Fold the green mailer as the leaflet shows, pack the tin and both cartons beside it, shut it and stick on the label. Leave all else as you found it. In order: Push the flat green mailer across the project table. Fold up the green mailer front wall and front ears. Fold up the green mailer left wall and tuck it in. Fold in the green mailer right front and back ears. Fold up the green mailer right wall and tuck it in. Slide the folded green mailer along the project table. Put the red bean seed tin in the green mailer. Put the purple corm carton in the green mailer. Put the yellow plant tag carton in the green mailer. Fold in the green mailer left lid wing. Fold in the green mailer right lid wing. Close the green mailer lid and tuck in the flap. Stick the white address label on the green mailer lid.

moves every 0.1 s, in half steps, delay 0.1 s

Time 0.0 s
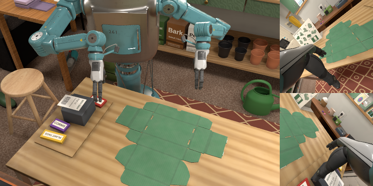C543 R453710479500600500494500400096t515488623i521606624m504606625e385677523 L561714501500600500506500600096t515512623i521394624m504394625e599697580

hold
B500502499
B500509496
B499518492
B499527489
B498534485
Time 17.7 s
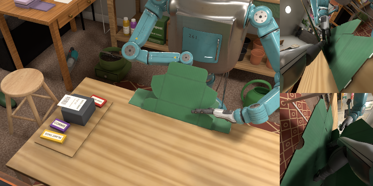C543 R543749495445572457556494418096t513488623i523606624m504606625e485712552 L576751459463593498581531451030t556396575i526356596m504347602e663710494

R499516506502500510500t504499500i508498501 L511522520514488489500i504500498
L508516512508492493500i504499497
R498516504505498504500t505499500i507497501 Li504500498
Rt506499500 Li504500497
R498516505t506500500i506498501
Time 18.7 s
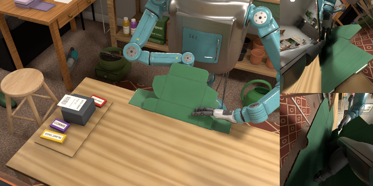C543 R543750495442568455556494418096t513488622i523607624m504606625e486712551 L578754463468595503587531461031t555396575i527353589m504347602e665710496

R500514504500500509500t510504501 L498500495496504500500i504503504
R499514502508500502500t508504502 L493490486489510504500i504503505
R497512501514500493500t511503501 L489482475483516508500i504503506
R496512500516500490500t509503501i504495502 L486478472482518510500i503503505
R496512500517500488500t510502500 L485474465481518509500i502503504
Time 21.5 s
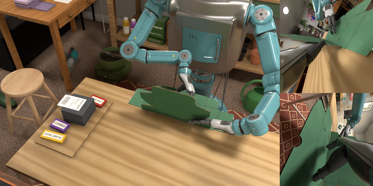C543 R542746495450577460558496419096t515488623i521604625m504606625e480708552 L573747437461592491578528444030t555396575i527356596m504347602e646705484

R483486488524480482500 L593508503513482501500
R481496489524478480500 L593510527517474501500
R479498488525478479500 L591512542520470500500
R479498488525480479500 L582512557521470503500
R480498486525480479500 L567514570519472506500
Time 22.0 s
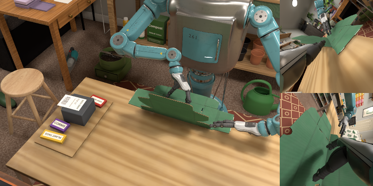C543 R538743492473592472573501432096t515488623i521604625m504606625e468696555 L599749443461592496588536469030t555396575i527356596m504347602e669708497

R480500486525478479500 L551516585514474508500
R480500486528478478500 L540516600511476509500
R480500486528480478500 L534514608511478509500
R482502487525480479500 L532516607513478510500
R485518489521482483500 L532518607513478510500
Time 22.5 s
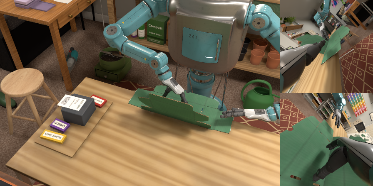C543 R534743490493599489584500446096t515488623i521604625m504606625e464687554 L609752466455589496589544491030t555396575i527356596m504347602e691705523

R489532491517486486500 L530518608511478509500
R495534496 L516520609508482510500
R498524499503498497500 L498524609505486509500
R499520502 L486526608500488509500
R499522502 L480526607500490509500
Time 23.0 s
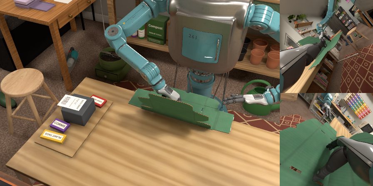C543 R532749488502600499588498453096t515488623i521604625m504606625e466689553 L612757494448585494585552509030t555396575i527356596m504347602e695704553

R499522502 L478528606500492509500
L477532604500492509500
L476546586499492506500
Rt500503501m499502501 L475564564500496504500e456520553
L469572534e459536517
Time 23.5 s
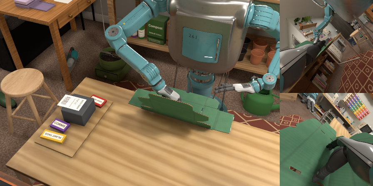C543 R533749488503600498588496453096t515486622i521604625m505605625e466690553 L606768521443581488580559516030t555396575i527356596m504347602e684706577

L457568507e462546491
Rt500504501m498503501 L432540480501500498500
L419512465
L443494472
Rt500504501 L480484486
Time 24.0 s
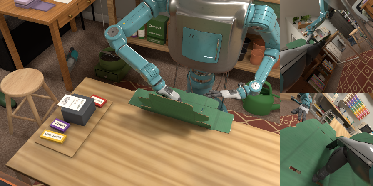C543 R532749488503600497588496453096t515486622i521604625m505605625e466690553 L591777518443581488580558516030t555396575i527356596m504347602e676717571

Rm498503500 L500460496502500496500
Rt500505501 L504438495502500492500
Rm498504500 L502430486503504488500
Rm498504501 L498432471502508486500
Rt500505501 L493438457504512482500m500497497
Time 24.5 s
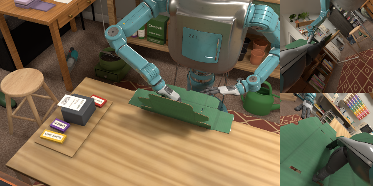C543 R532749488502600498588497453096t516488623i521604625m504607625e466689553 L591763514450586491585550514028t555396575i527356596m505350606e688711561

Rt500505501 L491446448503512479500m500497496
Rt499505501 L491458443504512477500m499496496
Rt499504500 L489466442504510477500m497494494
Rm502501500 L487474441504508477500m496494493
Rt498503500 L486482443502506477500m495494492
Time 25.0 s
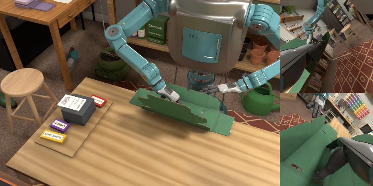C543 R532749487502600498588497452096t516490623i521604625m501608626e466689553 L590754503467594498594534505028t555396575i527356596m509350607e687715540

Rt498504501m503500500 L487490446502504477500m494493492
R501522507 L489496453502502477500m494493491
Rm504499500 L490502460503500479500m493494492
Rm504498501 L490508469503498484500m492496493
Rm504498501 L492508479502496490500m492496493
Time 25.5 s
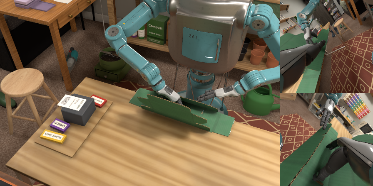C543 R532749487502600498588498452096t515488622i521604625m503609624e466689553 L588752492486599499599514501030t555396575i527356596m509345601e679718524

Rm504497501 Lm491497494
Rm504496501 Lm490497494
Lm490498494
Rm503495502 Lm489498494
Lm489499495
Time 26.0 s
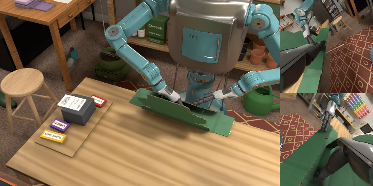C543 R532749487502600498588498452096t515488622i521604625m505609625e466689553 L587752491487599499599513501032t555396575i527356596m507343596e678719523

Rm502494502 Lm490505502
Rm502493502 Lm491503503
Lm492504505
Rm501492502 L503504499503496499500m493503505
L505500509502496505500m493504506
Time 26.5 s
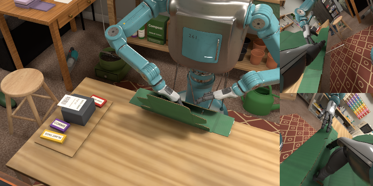C543 R532749487502600498588497452096t515488623i521604625m505609625e466689553 L587752491487599499599513501032t555396575i527356596m503342594e678719524

L509500519503496512500m494504506e520496538
Rm501491502 L511504529503496517500m496504506e526492554
L511508538502494521500m496504505
L511516547501492522500m500504505
Rm501490502 L511522553501490522500m499503503
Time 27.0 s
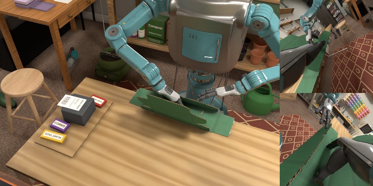C543 R532749487502600498588497452096t515488622i521604625m504608625e466689553 L589752498473596498596528504030t555396575i527356596m497346600e686715538

Rm501490501 L512528556501490522500m500502502
L511528547500490520500m500501502
Rm501490501 L508518526m506499500
Rm501490502 Lm507499499
Rt499505501 L498502499500500500500
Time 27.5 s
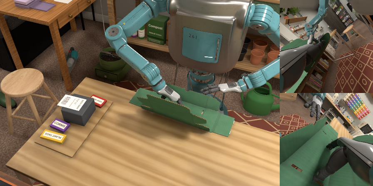C543 R533749488502600498588497453096t515488622i521604625m504607625e466689553 L591757509458591495590542510029t555396575i527356596m501348603e690710550

Rm501490502 Lm502499499
hold
hold
hold
hold
L499502497
hold
hold
hold
Rm500489502
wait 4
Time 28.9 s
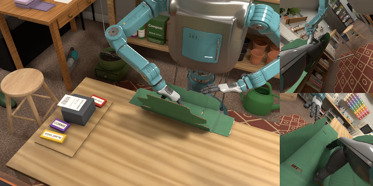C543 R533749488502600498588497453096t515488622i521604625m504607625e466689553 L590757509458591495590542510030t555396575i527356596m504347601e690711550

hold
hold
hold
hold
hold
hold
hold
Rt500506501
Rm501489503
hold
hold
hold
hold
Rm500489501
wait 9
L523508480500508500500e514486474
L546516457500514500500e524474452
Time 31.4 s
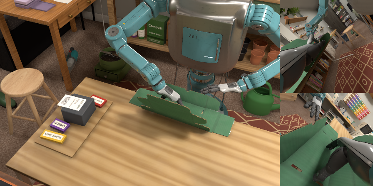C543 R533749488502600498588497453096t515488622i521604625m504606625e466690553 L591757508458591496590542510030t555396575i527356596m504347601e691710548

Rm501490501 L556518444499518502500e520478452
L555518446501518503500
L555516446502516501500
L548516443500516500500
L514512427500522500500
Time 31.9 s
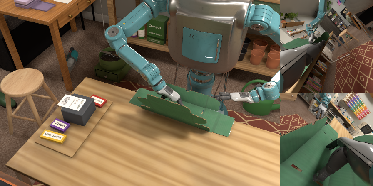C543 R533749488502600498588497453096t515488622i521604625m504605625e466690553 L606762495457590502590543496030t555396575i527356596m504347602e693707538

Rm500491502 L473508411500528500500
Rt501506502m501492502 L442506405500532500500m500500501
L424506417501534498500
L406502442499532497500
L396498468499528497500m498500499
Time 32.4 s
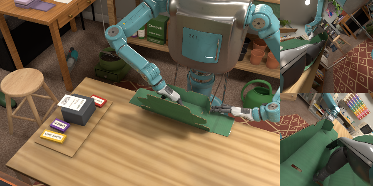C543 R533749487502600498588497453096t515488622i521604625m505605625e466690553 L592764474459590515584544469030t555396575i527356596m505347603e671718511

Rt500505501m500493502 L401498494501524498500
L414500511500520500500m499499498
L429500520498514499500m500500499
L452500518498508499500m500500501
Rm500493501 L510500493500496500500
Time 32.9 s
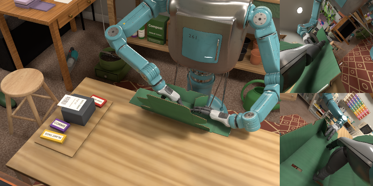C543 R533749488502600498588497453096t515489623i521604625m505606626e466690553 L573763475462590522578543455030t555396575i526357597m504347601e654721502

L566502466500484500500t500500499
L592502448500480500500m501500499
L591500440500484500500m501499498
L583498430500486500500
L574498424500488500500m500499498
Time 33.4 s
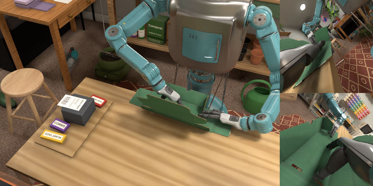C543 R533749488502600498588497453096t515489623i521604625m504606625e466690553 L590763465460590517583544465029t555396574i527357597m505348604e664717503

Rm500494502 L553498412500490500500m500498497
L529498403498492499500
L494500412m500497497
Rt501503500 L466502421501498498500
L441502442m500497496
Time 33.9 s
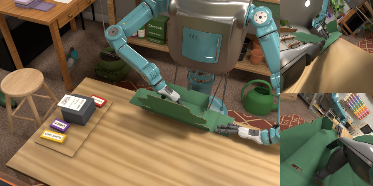C543 R532749488502600498588497453096t515489623i521604625m504606625e466690553 L597763440458589514585545472030t555396574i527357597m505347603e650710488

Rm499494501 L416502473499500497500m500498497
L422504506m500500499
L469504539m500501501e537534535
L512504560
L526502578500502500500
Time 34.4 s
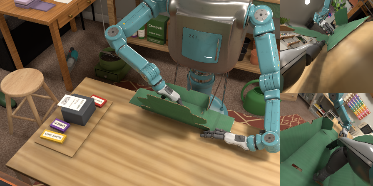C543 R533749488502600498588497453096t515489622i521604625m504606625e466690553 L585763442459590514586543471030t555396574i527357597m505346602e649712490

L521502593502506501500
L495504588502510501500
Rm500495502 L455504561501510503500i502500500
L426502528499510502500
L420502503500508500500
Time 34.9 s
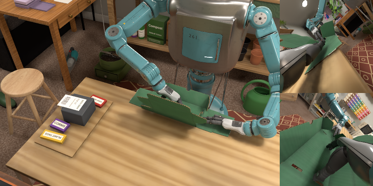C543 R533749488502600498588497453096t515488622i521604625m504606625e466690553 L582763462459590516584544467029t555396574i527357597m504347603e656719500

L462500496m500499499
L534500502500496500500
L592500505500488500500
L614498497500482500500e594484539
Rm500495501 L589496492500482500500e574482530
